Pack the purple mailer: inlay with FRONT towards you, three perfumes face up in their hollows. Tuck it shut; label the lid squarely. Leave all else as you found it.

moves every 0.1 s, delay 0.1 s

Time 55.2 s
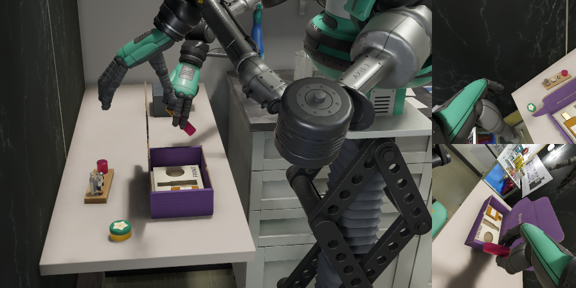C526 R484628552478597503490501400017t515529624i524562626m507560625r490543556l478542551e543565641 L470584478500600499599500512096t515512623i521394624m504394625r487393622l472396602e536568414

R500502445500487486500t502511497i498492497
R495507452500489489500
R493517464500492492500
R494521480500495496500
R497518492
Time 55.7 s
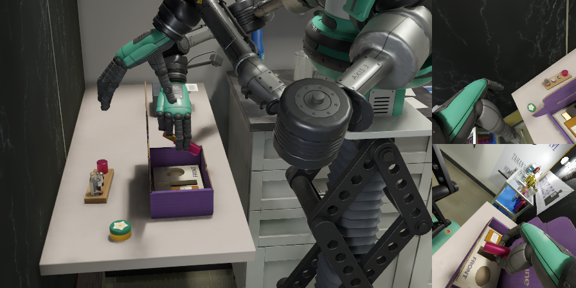C526 R484632527500600500513500401017t515529624i523562625m506560625r490543556l478542551e524581621 L469585478500600500599500512096t515512623i521394624m504394625r487393622l472396602e536568414

R499512499
R499506501
R500502501
R500501500
hold
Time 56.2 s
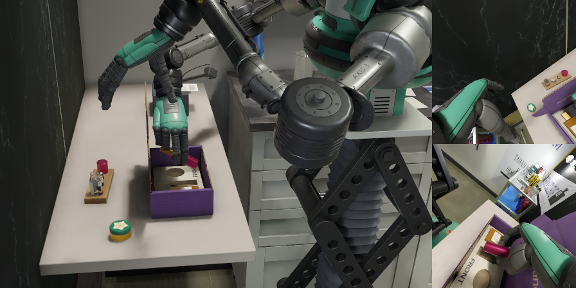C526 R483638525501600500515500401017t515529624i523562625m506560625r490543556l478542551e523583617 L470584478500600500599500512096t515512623i521394624m504394625r487393622l472396602e536568414

hold
hold
hold
R500506501499501500500
R500513501499502501500
R500518501498503502500
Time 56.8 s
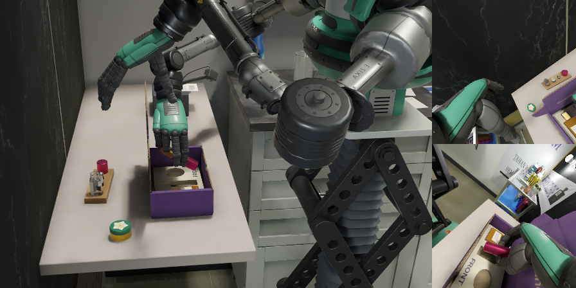C526 R483640525501600499514499401017t515529624i523562625m506560625r490543556l478542551e523584617 L469585478500600500599500512096t515512623i521394624m504394625r487393622l472396602e536568414

R500520501498503503500
R500519501498502502500
R500516500
R498512499
R497510499
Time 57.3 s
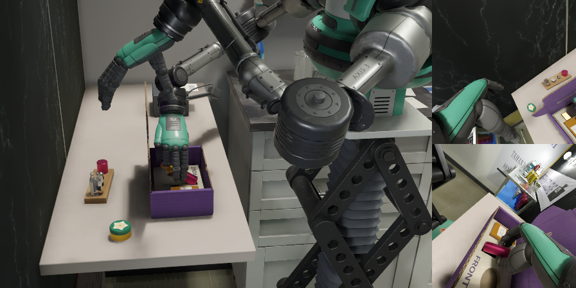C526 R483650525498600497510497401017t515529624i523562625m506560625r490543556l478542551e526587617 L469585478500600500599500512096t515512623i521394624m504394625r487393622l472396602e536568414

R496508500
R496507500
R498503500i500493498
R499502500
R500500500
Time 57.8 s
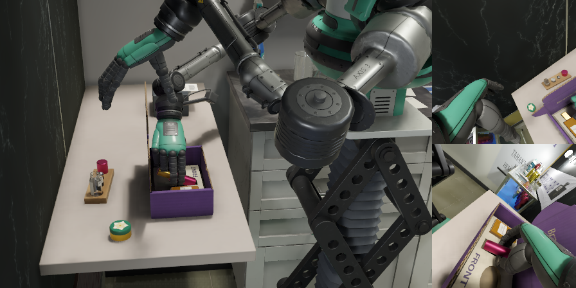C526 R482652525498600497510497401017t517529624i524562625m507560625r490543556l478542551e526588616 L470584478500600500599500512096t515512623i521394624m504394625r487393622l472396602e536568414

R502498500
R504498501
R505498501
R503499501
R500500500
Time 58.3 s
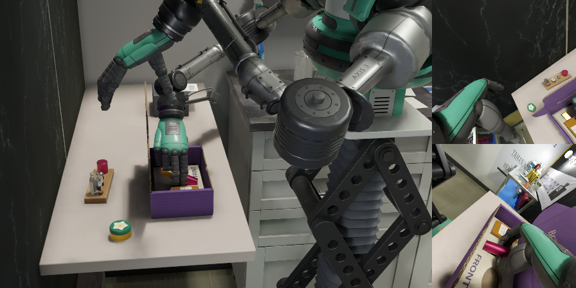C526 R483652525498600497510497401017t516529624i525562625m507560625r490543556l478542551e526588617 L469585478500600500599500512096t515512623i521394624m504394625r487393622l472396602e536568414

hold
hold
Rt500511497i498494498m499495497
hold
R500499500500500501500
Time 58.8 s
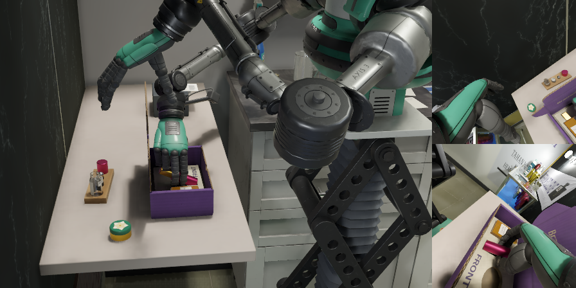C526 R483652525498600497510497401016t516529624i524562625m506560625r490543556l478542551e526588617 L469585478500600500599500512096t515512623i521394624m504394625r487393622l472396602e536568414

R501499500499500504500
R501500500499501508500
R502501501498501511500
R502500501498500512500
R502500501499500508500
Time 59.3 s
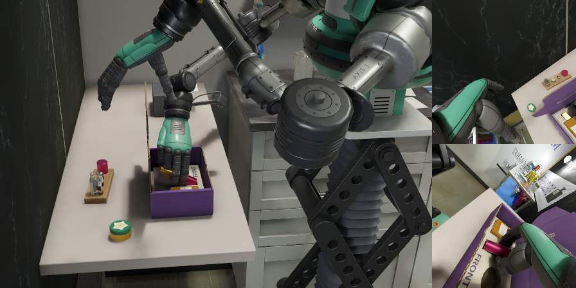C526 R483652525485599495510496401016t515529624i523562625m506560625r490543556l478542551e529588619 L469585478500600500599500512096t515512623i521394624m504394625r487393622l472396602e536568414

R500500499499500502500
R499500499501500494500t500502500i500497499m500499500
R498500500502500488500t499500500
R498500500502500486500t499501500i500497499
R499500500502500486500t500502500i500497500e488498488
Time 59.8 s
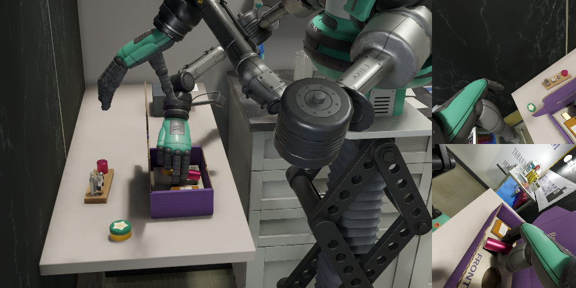C526 R483652525492600496510497401004t515537622i523557623m506555623r490543556l478542551e528588619 L469585478500600500599500512096t515512623i521394624m504394625r487393622l472396602e536568414

R499499499502499489500m500499500
R499498500502499493500t500503499
R501499499501500496500t500504499i499497499m500498500
hold
R500500500i499497499
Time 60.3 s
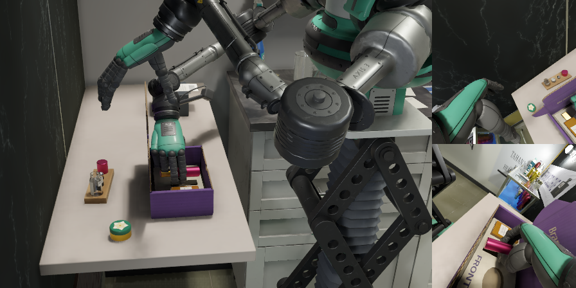C526 R483652525506600498510498401002t515538622i523556624m506554623r490543556l478542551e524587614 L469585478500600500599500512096t515512623i521394624m504394625r487393622l472396602e536568414

Ri500496499
R500500500500501501500t501503499
R499500500499503503500t501504499m500499500
R498500501499505505500
hold
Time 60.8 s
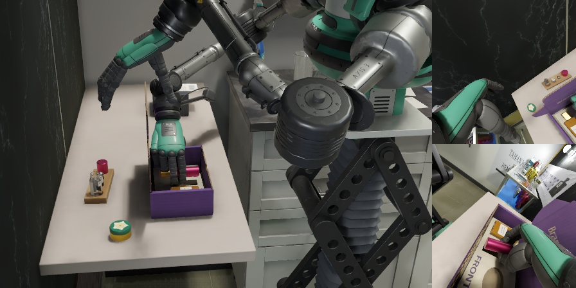C526 R482652525504600497507497400000t515538622i524555624m506553623r490543556l478542551e525588615 L469585478500600500599500512096t515512623i521394624m504394625r487393622l472396602e536568414

R499499500500501502500m500499500
hold
hold
hold
Rt501504499i499497499m500499499
Rt500502500i500498500m500499500
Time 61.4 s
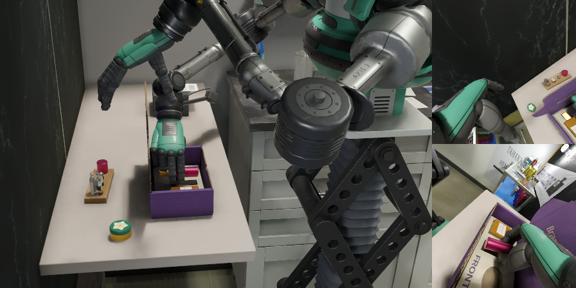C526 R482652525501600497505497400000t515539622i524555624m506552623r490543556l478542551e526587616 L469585478500600500599500512096t515512623i521394624m504394625r487393622l472396602e536568414

Rt500499500i501500500m500500501
Ri500501500m500501500
Rt500499500i500502500m500502500
Rt500498500i500503500m500503500
Rt500497500i500503500m500504500
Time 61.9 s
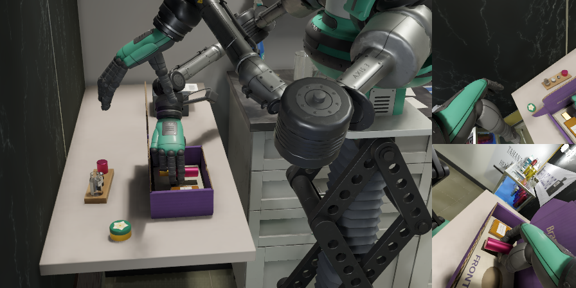C526 R482652525501600497505497400003t515537623i524556624m506554623r490543556l478542551e526587616 L469585478500600500599500512096t515512623i521394624m504394625r487393622l472396602e536568414

Rt500490501i500509501m500512501r500498504l501498502
Rt501488501i501511501m500513501l500499503
Ri500511500r500498507l501498505
Ri499505500m501505501r500500504l500500504
Ri499501500r500500504l500500502
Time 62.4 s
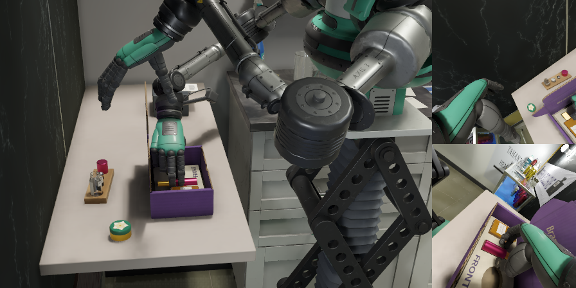C526 R482652525501600497505497400029t515524624i524569625m506568625r490541561l478540555e526587616 L469585478500600500599500512096t515512623i521394624m504394625r487393622l472396602e536568414

Rt500500501l500500502
R501500500r500500502
Rm500501500r500500502
Rl501500501
R500500500r500499501l501500501
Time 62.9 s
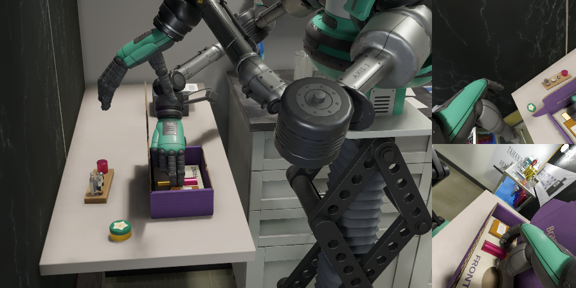C526 R482652525501600497505497400030t515524625i524569625m506569625r490541565l478540558e526587616 L469585478500600500599500512096t515512623i521394624m504394625r487393622l472396602e536568414

Rm500501500r500499501
Rl500499501
Rm500501501
R500501500
hold
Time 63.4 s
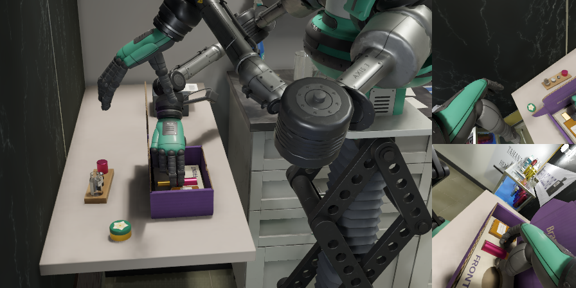C526 R482652525501600497505497400030t515524625i524569625m506569625r490540566l478539559e526587616 L469585478500600500599500512096t515512623i521394624m504394625r487393622l472396602e536568414

hold
hold
Rt499500499m499502500
hold
hold
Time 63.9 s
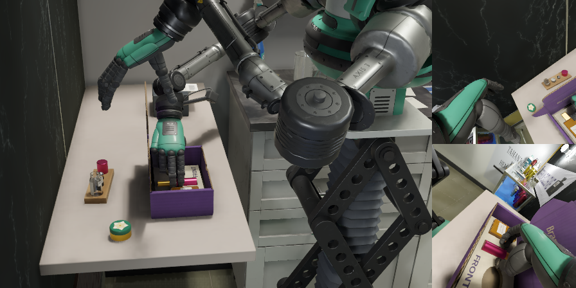C526 R482652525501600497505497400030t515524624i524569625m506569625r490540566l478539560e526587616 L469585478500600500599500512096t515512623i521394624m504394625r487393622l472396602e536568414

hold
Rm500501500
Rm501501500
hold
hold
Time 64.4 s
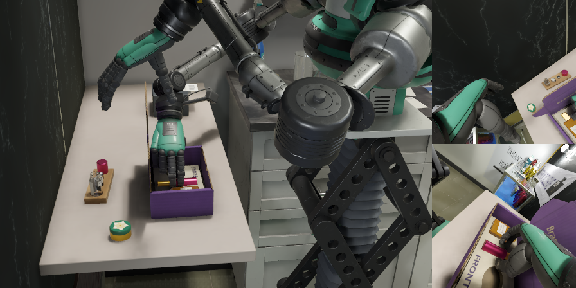C526 R482652525501600497505497400030t515524624i524569625m506569625r490540566l478539560e526587616 L469585478500600500599500512096t515512623i521394624m504394625r487393622l472396602e536568414

Rt500500501
hold
Rt501500501
Rm500501501
hold
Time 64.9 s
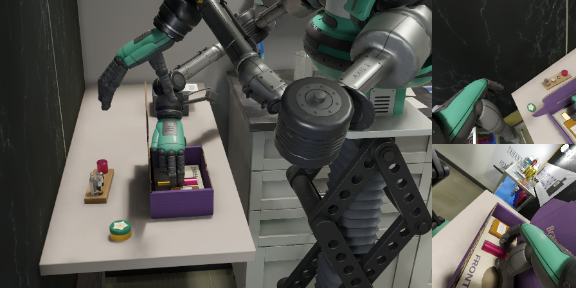C526 R482652525501600497505497400030t515524625i524569625m507570625r490540566l478539560e526587616 L470585478500600500599500512096t515512623i521394624m504394625r487393622l472396602e536568414

Rt501500500
hold
hold
hold
hold
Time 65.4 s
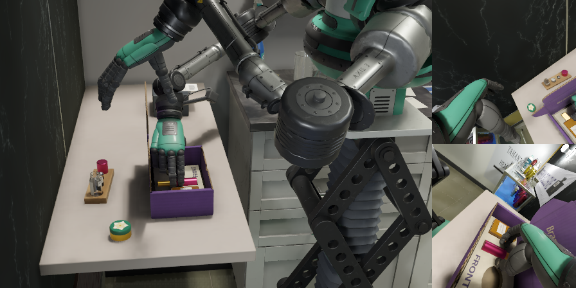C526 R482652525501600497505497400030t515524625i524569625m506570626r490540566l478539560e526587616 L469585478500600500599500512096t515512623i521394624m504394625r487393622l472396602e536568414

hold
hold
hold
hold
Rt501500499
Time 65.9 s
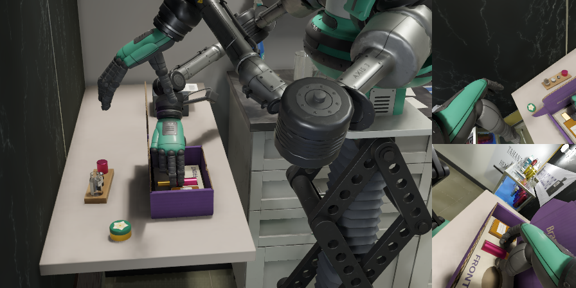C526 R482652525501600497505497400030t515524625i524569625m506570626r490540566l478539560e526587616 L469585478500600500599500512096t515512623i521394624m504394625r487393622l472396602e536568414

hold
Rm499500499
hold
Rt499500501
hold
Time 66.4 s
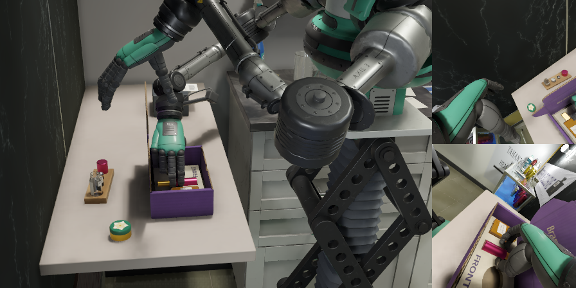C526 R482652525501600497505497400029t516525624i524569625m506569625r490540566l478539560e526587616 L469585478500600500599500512096t515512623i521394624m504394625r487393622l472396602e536568414

Rm501501501 Lr500501500
Li501500500m501500500r500518501l500506503
Rt499499500 Li502500500r501548490l503533507
Li502500500m502500500r502562461l507560489
Lr502544449l507556460
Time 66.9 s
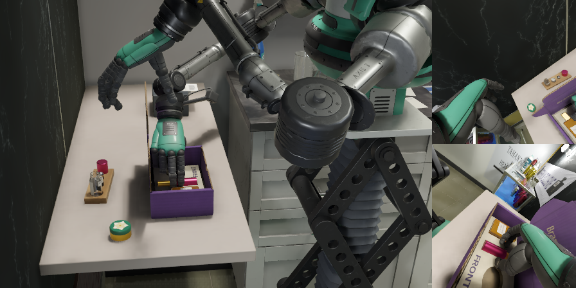C526 R482652525501600497505497400029t516525625i524569625m506569625r490540566l478539560e526587616 L470585478500600500599500512096t515512623i522395624m505394625r488429618l474418609e536568414

Lr501518460l502529454
Lr501502484l501505472
Ll501500492
Rt498499500 Lr500499496l501500496
Lr500500498l501500498
